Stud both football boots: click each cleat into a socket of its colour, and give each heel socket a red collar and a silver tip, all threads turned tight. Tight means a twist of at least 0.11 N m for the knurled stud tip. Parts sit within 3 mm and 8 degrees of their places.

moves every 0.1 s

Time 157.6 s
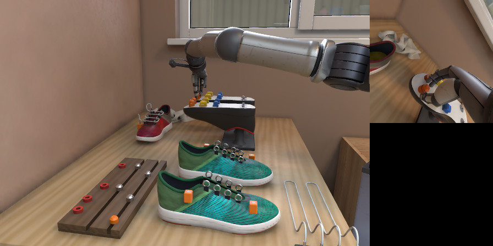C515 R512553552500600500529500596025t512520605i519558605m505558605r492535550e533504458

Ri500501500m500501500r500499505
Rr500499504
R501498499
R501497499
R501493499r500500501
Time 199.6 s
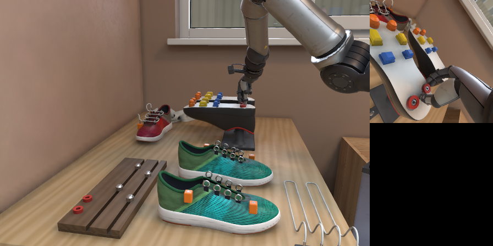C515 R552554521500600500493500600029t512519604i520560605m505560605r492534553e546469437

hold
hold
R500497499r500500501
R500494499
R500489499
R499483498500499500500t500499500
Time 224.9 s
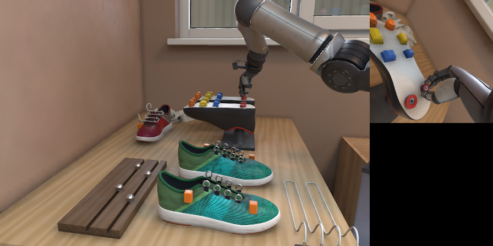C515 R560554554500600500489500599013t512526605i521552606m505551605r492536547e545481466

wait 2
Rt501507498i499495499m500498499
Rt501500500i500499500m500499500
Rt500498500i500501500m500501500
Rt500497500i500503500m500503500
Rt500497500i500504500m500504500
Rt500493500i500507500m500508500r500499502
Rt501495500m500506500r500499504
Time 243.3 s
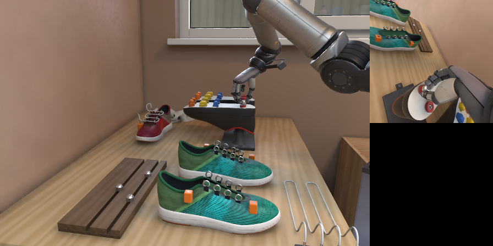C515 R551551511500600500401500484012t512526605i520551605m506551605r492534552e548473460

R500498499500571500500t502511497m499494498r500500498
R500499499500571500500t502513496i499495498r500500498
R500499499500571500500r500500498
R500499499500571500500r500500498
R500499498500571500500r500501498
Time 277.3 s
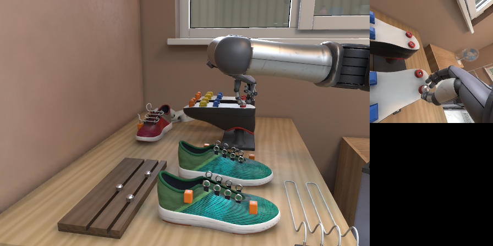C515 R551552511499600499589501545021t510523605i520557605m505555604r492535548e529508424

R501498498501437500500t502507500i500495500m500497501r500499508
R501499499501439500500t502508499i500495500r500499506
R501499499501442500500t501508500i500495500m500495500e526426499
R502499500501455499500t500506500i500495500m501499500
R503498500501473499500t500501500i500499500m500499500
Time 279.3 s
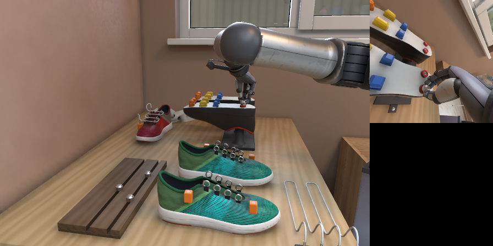C515 R550552511500600500569500572010t509529604i520550605m506552605r492535547e531503418

R503499499500534500500
R503499499500533500500
R503499499500533500500t509523490i498490496r500501499
R503498499500528500500
R502498499500518500500
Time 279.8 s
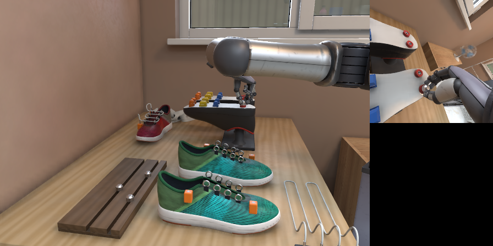C515 R551552511500600500596500529008t508530604i521550605m505551605r492536547e528509427

Rt511523490m500490496
hold
R502499499
Rt513523490i497489496m499489495
Rt510517493i497492497m499492496
R502499500500497500500t503506498i499497499m500497499
R502499500500494500500t500499500i500501500m500501500
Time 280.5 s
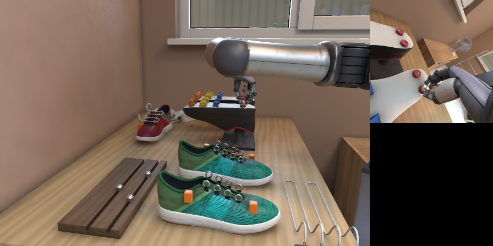C515 R551552511500600500597500523009t508529604i521551605m505550605r492537546e528510428

R501499500500489500500t500499500i501502500m500503500
R501499500499483500500t500498500i500503500m500504500
R501500499499467501500t501497500i500504500m500505500e504490477
R501500499500450501500t503493500i499505500m500505500r500499504
R501499499500437501500t504494500
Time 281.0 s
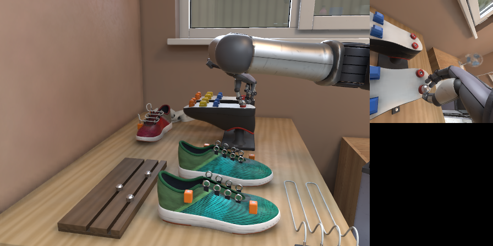C515 R551552511499600499584501554020t508524604i521556605m505556605r492536547e530506422

R501498499501434500500t504505500i499496500m500496500r500498508e518444478
R501498499501440499500t503506500i499496500m500496500r500498506
R501499500502448499500i500495500m500496500
R501499500502455499500t501503500i500495500m500495500
R503499500501467499500t500503500m500501500
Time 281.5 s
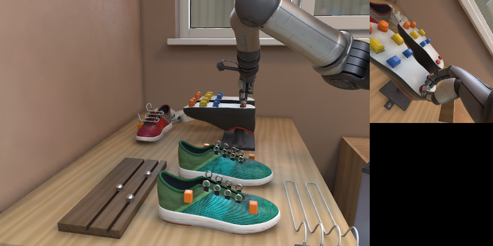C515 R550552511499600499524501597014t513526604i520552605m505554605r492534555e540479419

Rt500498500i500495500m500501500
Rt500505499i499498499m500497499
Rt500514495i498494497m499492497r500500498
R501500498500501499500t502523491i498491495m499489495
R501499499500502500500t502523491i498489496r500500497
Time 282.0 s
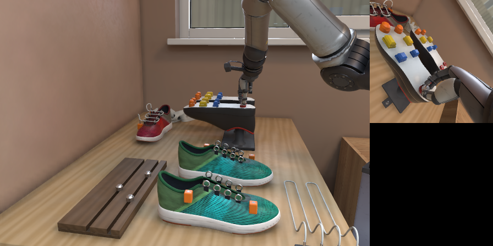C515 R551552511500600500502500600010t513528604i520550605m505551604r492534554e546469424

R501499499500503500500m500490496
R501499500500503500500r500500498
R501500500500509500500i498488496r500500498
R501500500500517500500r500500498
R501500500500525500500
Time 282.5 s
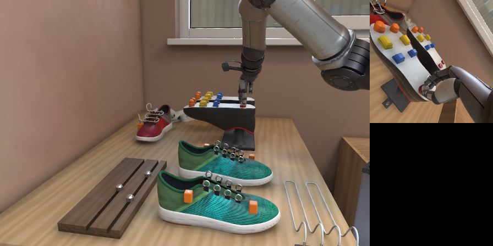C515 R551551511500600500508500600009t512529604i521550605m505551605r492534551e542475421

R501500499500530500500r500501498
R502501499500532500500t504517494i497492497m500491496
R502502499500532500500t503511496i498495498
R502502499500532499500e484548499
R503502499500532499500
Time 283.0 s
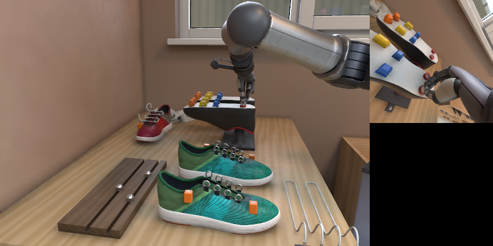C515 R550551511499600500551500586004t509533602i520547604m506552605r492535549e533495416

R503503499500533500500t505505499i499498499m499492497r500501500
R503503499499533500500t505501500i500499500m499494498r500500501
R502503498499532500500
R502503499499532500500r500499503
R501503499499526500500t505504499i499500500m499497498
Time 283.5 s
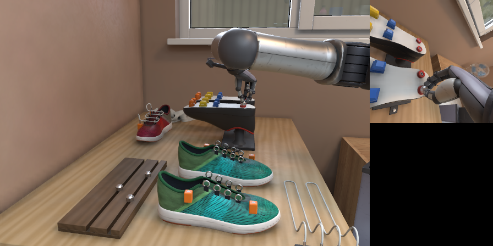C515 R551551511500600501583500556004t510531603i520546604m506550605r492534550e530506421

R501503498t504504500i499500500m499497499
hold
hold
R501503498500501500500
hold
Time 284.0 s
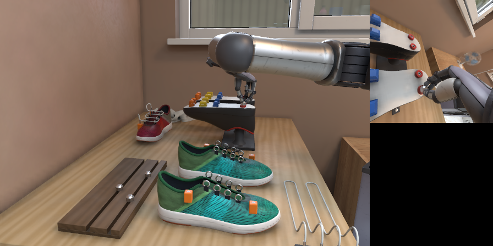C515 R551551511500600501590500544004t510532603i520547605m505550605r492534552e529507424

hold
R501504499499500500500t502502499m500498499
R501504499499498500500t500501500m500499500
R501504499499496500500t500499500i500501500m500501500
R501504499499491500500t500498500i500503500m500503500
R501504499499477500500t501496500i500505500m500505500e503494485
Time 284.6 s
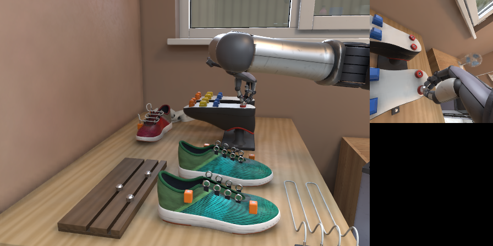C515 R551551511500600501588500547005t510531603i520547604m505551605r492534552e529507423

R501503499499462500500t501494501i500507501m500505500
R501503499500450500500t502489501i501511501m500506500r500500502
R501503498500446500500t502487502r500500503
R501500499501446500500t502489501e524432497
R501498499501449500500t501501501i500500501m500499501r500500502
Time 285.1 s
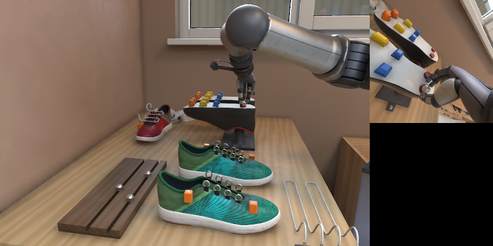C515 R550552511499600499549501587025t512520604i520558605m505558605r492534554e535491416

R501498500501453499500t500507500i500497500m500496500
R503499500501459499500t500507500i499496500m500495500e547424536
R504500499500463499500t500506500i500495500m500494500e530456529
R503500499501471499500t500505500i500496500m500495500e510486517
R501500499501481499500t500505500i500495500m500495500
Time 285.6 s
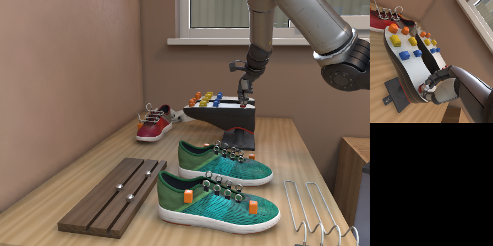C515 R551552511499600499486501599014t513526605i520554605m505551606r492534555e548466427

R499499499t500500499i499500500m500494500
R499499499501498500500t500506498i499497499m500498499
R500499499500501500500t501515494i499493497m500494496r500500498
R500499499500503500500t502522492i499490497m500492495
R500499499500503500500t502517494i499493497m500493496r500500498
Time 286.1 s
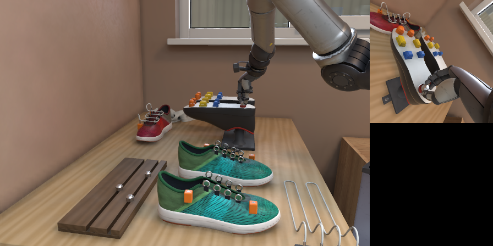C515 R551552511500600500480500598010t512528604i520552605m505550605r492534554e548467428

R499499499500503500500t502517494i498492497m500492496r500500498
R499499499500508500500t503519493i498491497m500491495r500500498
R500499499500516500500t503522492i498490497m499490495r500500498e498503493
R499499499500524500500t504523490i498489496m499489494r500500498
R499499500501529500500t504522491r500500498
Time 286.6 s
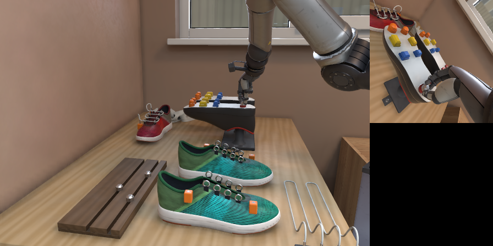C515 R551552511500600499495501600009t511529604i520552605m504550605r492534551e547467425

R499499500501531500500r500500498
R500499500501532500500
R501500500500532500500t509521491m500488494r500501498
R501500499500532500500t510519492i499491497
R501502499500532500500t506516493m500490495
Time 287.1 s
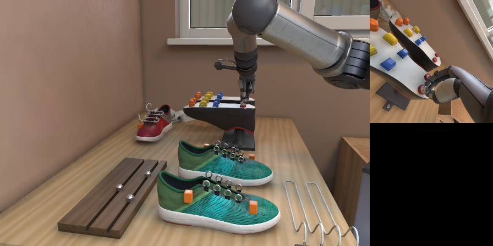C515 R551551511500600500538500593003t508534602i520548604m505549605r492535548e536488417

R501502499500532500500t507517493i499493498m500489495r500501499e485546501
R501502499500532500500
R501502498500532500500
R501502498499527500500
R500502498499518501500
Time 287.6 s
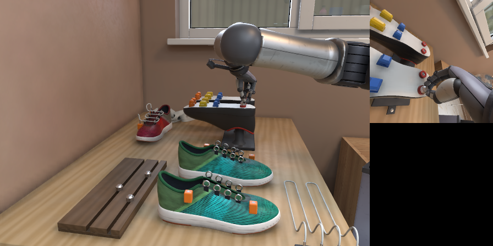C515 R551551511501600501571499571001t506535602i520546604m506549605r492536547e531503418

hold
hold
hold
hold
R500502498499495500500t509513494i498496498m499491495
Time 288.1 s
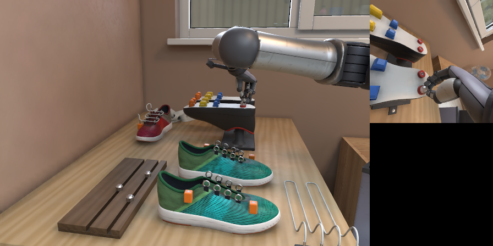C515 R551551511500600501578499563000t505535602i520546604m506549605r492536547e530504419

R500502498499490500500t508502499i500503500m499498498r500499503
R500502498499482500500t508489502i501510502m500507500r500500506
R500502499499478501500t507485503i501512502m500510501r500498508
R500502500499477501500t507483503i501513502m500510501
R501501500500479500500t504487502i499507501m499505501
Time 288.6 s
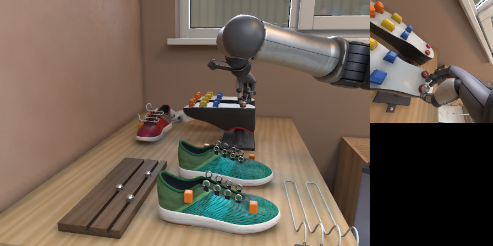C515 R551552511500600500560500580027t513520604i521559605m506559605r492534555e532499417

Rt501496500i499502500
R501499498501493500500t499501500i499499500
R501499499
R500499500500499500500t499502500m500499499
hold
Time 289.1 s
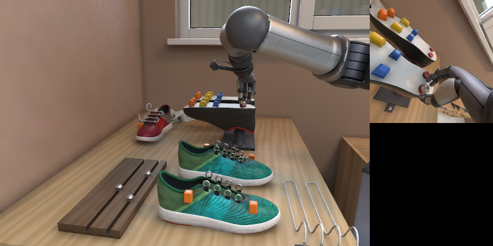C515 R551552511500600500552500585028t513519605i520559605m505559605r492534556e533495416

hold
R501497499
R501494499e500501500
R501489499e500501499
R499483498e501500496
R491473491500498500500e504499488
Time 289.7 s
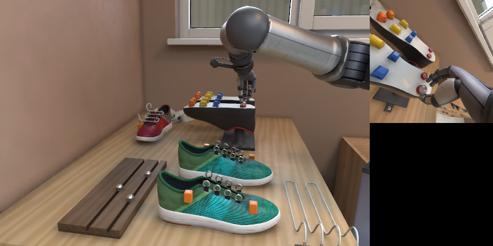C515 R551549511500600500552500585027t513519604i520559605m505559605r492534556e533495416

R480465481500496500500
R464464467500492500500
R450469455500488500500
R441479447500486500500e522509451
R436487443500484500500e523513454
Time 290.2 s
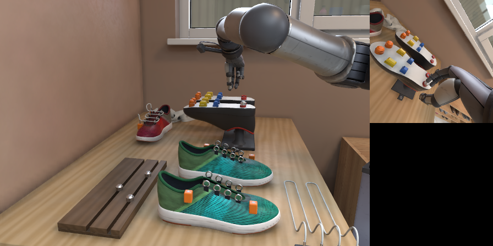C515 R536536497500600500542500591027t513519604i520559605m505559605r492534556e540495401

R435496442500484500500e522515460
R435502442499483500500e520515467
R436508442499483500500e518515473
R436513442499483501500e514514480
R437519443499484501500e511516484
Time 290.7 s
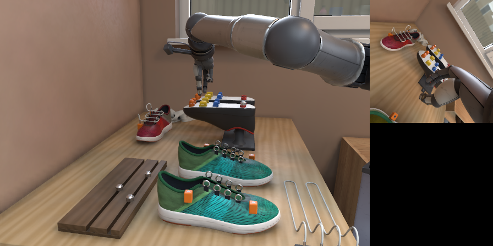C515 R510537473501600500519499598027t513519604i520559605m505559605r492534556e548502387

R438525444500484501500e507517489
R441534447500484500500e503521493
R444542450500483500500e501522496
R449551455499483501500e497526500
R456559460499484501500
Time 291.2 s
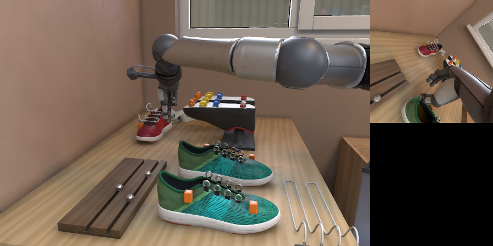C515 R488550453501600501498499600027t513519604i520559605m505559605r492534556e550511384

R467562470499486501500
R477561479500488501500
R487553488500491501500e498528504
R494543494
R498527497
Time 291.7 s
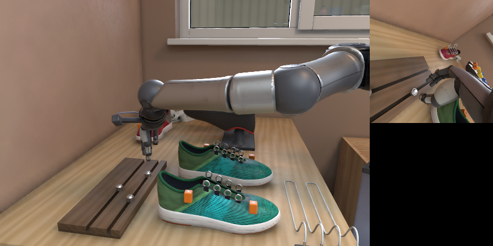C515 R476576442500600500480500598027t513519604i520559605m505559605r492534556e549522386

R500514499
hold
hold
hold
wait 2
R502498501
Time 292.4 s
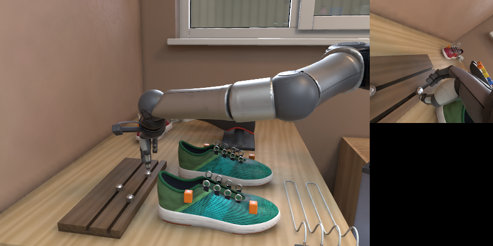C515 R475579442500600500480500598027t513519604i520559605m505559605r492534556e549524386

hold
R502498501500499500500
R501499500
hold
hold
R501506500
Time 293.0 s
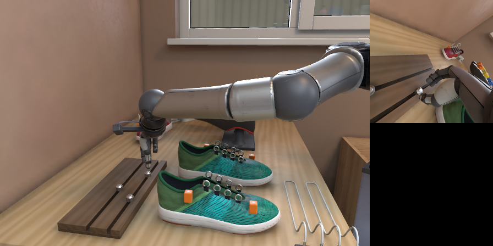C515 R475579442500600500479500598027t513519604i520559605m505559605r492534556e549524386

R501512499
R502517499
R502516499
R502513500
R501509500t500504500i500495500m500497500
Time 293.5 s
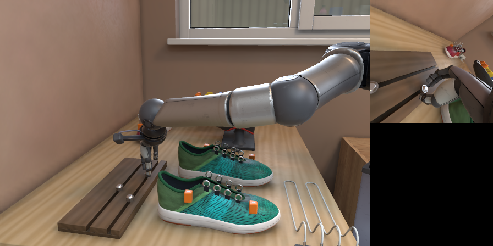C515 R476585442500600500479500598027t513519604i520559605m505559605r492534556e549527387

R501505500t500505500i500494500m500496500
R501502500t500505500i500494500m500496500
R501501500t500504500i500494500m500496500
Rt500504500i500494500m500496500
Rt500504500i500494500m500496501
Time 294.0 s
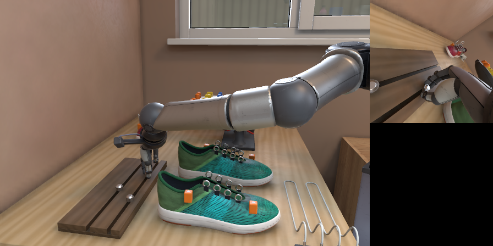C515 R476587442500600500479500598014t513525605i520551606m505553605r492534556e549528387

Rt500499500i500499499m500496500
Rm500495500
Rt501506499i499495499m500499499
R501496499t501511498i499493499m500498499r500500498
R501491500t501515496i499492498m500496498
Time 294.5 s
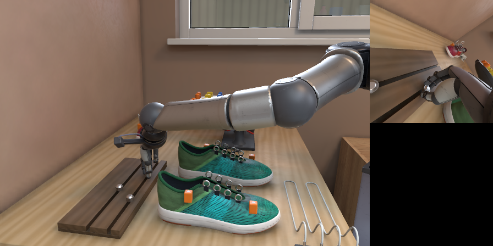C515 R476587442500600500479500598012t513526605i520549606m505551605r492534555e549527387

R502483501500499500500m500495498r500500497e501493497
R503476502500498500500i498492497m500495497e503490495
R505469503500495500500t502512496r500500498e504485493
R506462504500491500500r500500498e504477492
R511453510500485500500e506466490
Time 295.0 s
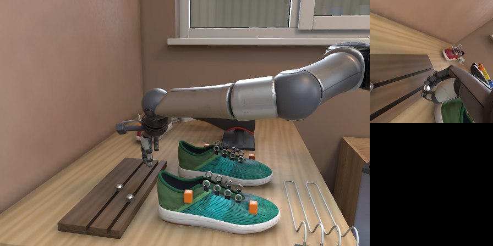C515 R476577443500600500474500597011t512526605i521549606m505550605r492534551e550523385

R518444516500480500500r500500498e510455489
R527439525500476500500e511446492
R535438533500473500500r500500498e511438498
R543443540500471500500
R548449546501470500500
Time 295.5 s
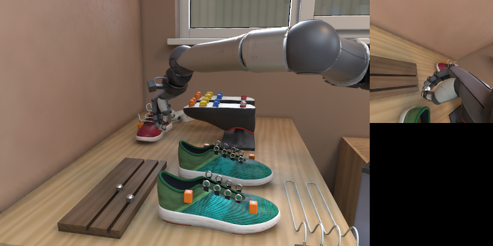C515 R486554453500600499444500583011t512526605i520549606m505550605r492534549e554500383

R553457550501470500500r500501499e507425532
R556464553501470499500e505431542
R558470554501470499500e503438552
R559475555501470499500e502444561
R560481556501469500500r500501499e501450570
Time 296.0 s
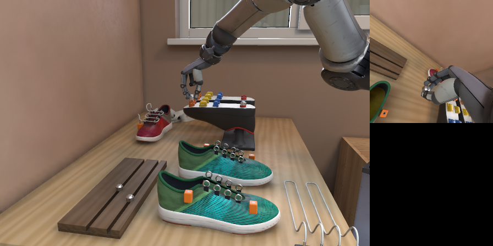C515 R508539475500600499415500553011t512526605i520549606m505550605r492535548e555472400

R560486557501469500500e503458578
R561490558501469500500e505466584
R560494558501470499500
R561500558501470499500e509487589
R561506557501470499500e498507587
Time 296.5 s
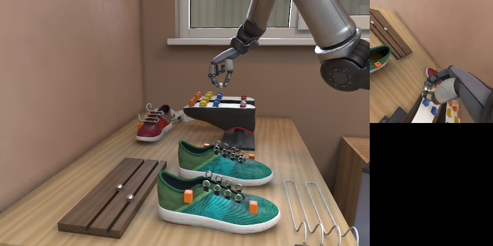C515 R531535500499600500401500513011t512526605i520549606m505550605r492536547e557458434

R557512553501472499500e486526581
R550516547501476499500e479540571
R539520537501482500500e479544558
R529523526500489500500e483541545
R519521515500494500500e489531530
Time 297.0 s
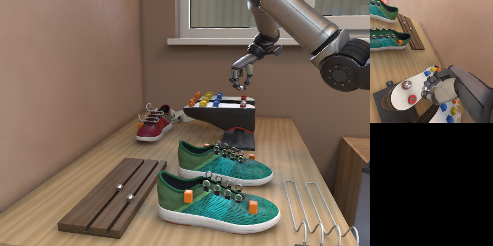C515 R549541518500600500402500482011t512526605i520549606m505550605r492536547e550471462

Re494518516
Rt503513496r500501500
R501501499
hold
hold
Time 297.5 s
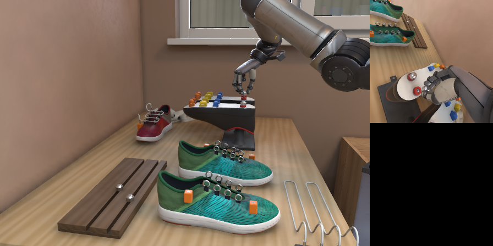C515 R553545521500600500402500479011t513526605i521549606m505550605r492536547e549475466

hold
hold
R499499498m500496499
hold
hold
hold
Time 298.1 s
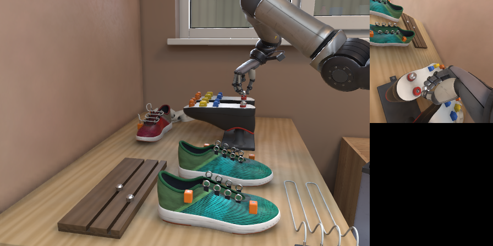C515 R553545521500600500402500479011t513526605i521549606m505550605r492536547e549475466

R497505500
R494510500
R494513500e496508503
R496512500e495510503
R499511500e493512503
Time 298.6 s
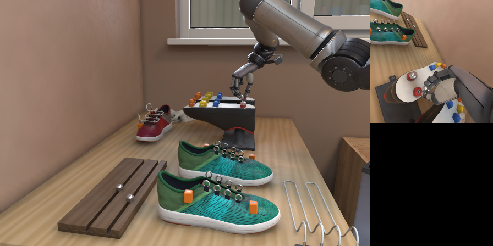C515 R551549522500600500402500479011t513526605i521549606m505550605r492536547e548477466

R500509499e494511503
R500506499
hold
hold
hold
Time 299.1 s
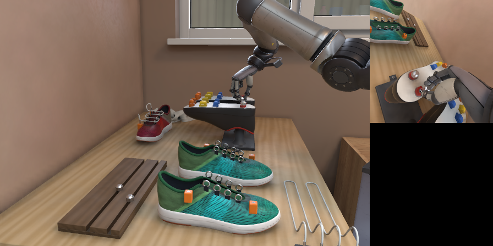C515 R551551522500600500402500479010t513527604i521549606m505550605r492536547e546480467

R500500499
R501496499
R501493499
R503491498
R505489497
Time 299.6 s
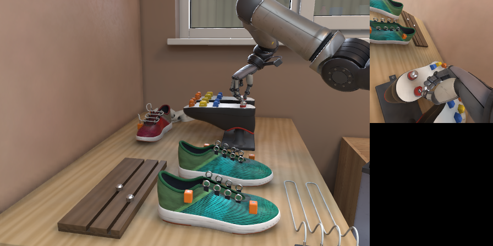C515 R551550522500600500402500479011t513527604i521549606m505550605r492536547e546479467

R506489495
R505492496
hold
hold
hold
R501502499
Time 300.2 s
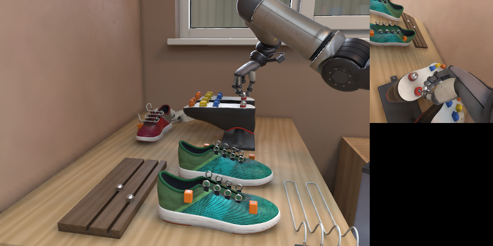C515 R553547521500600500402500479011t513527604i521549606m505550605r492536547e547478466

R501505499
R501508499
R500509500
R500510499
R500509499
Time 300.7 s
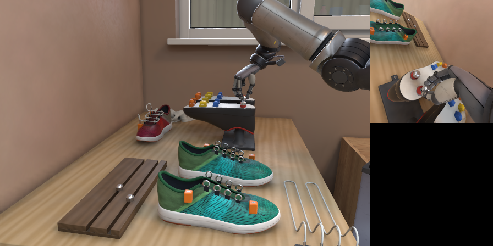C515 R553550521500600500402500479011t513527604i521549606m505550605r492536547e547479467

hold
hold
R501500499
hold
hold
R500500499500506500500
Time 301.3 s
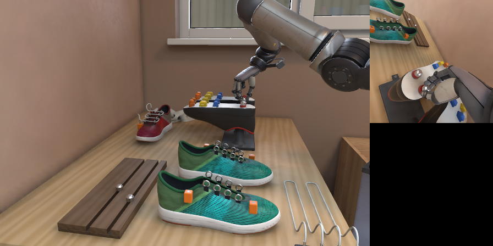C515 R553551521500600500402500479011t513527604i521549606m505551605r492536547e547479468

R500500499500514500500
R500500498501533500500t501512497m500495498e493494481
R500500498500550500500
R500500498500563500500
R500500499500568500500
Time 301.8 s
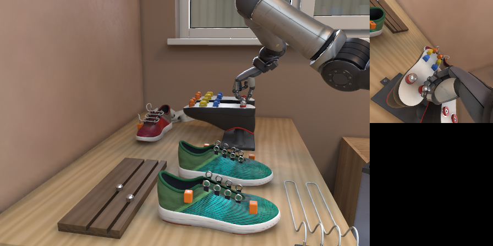C515 R553551521500600500407500536011t512526605i520548606m505551605r492536547e544476459

R501500499500570500500
R501500500500569500500
R501500500500567500500t503513496i498494498
R501501500500563500500e495500457
R501500500501558500500e499499467
